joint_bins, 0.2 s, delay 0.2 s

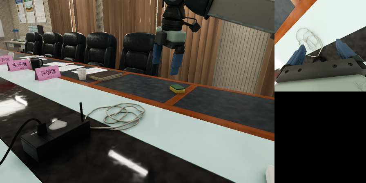R joints -52 107 137 146 -8 -98 -60, 551 604 254, 20 4 -98, -92 -34 -21, 94. Camera -5 790 359, 93 -15 -33, -15 -99 1

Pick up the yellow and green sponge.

137 126 127 127 126 137 147 255
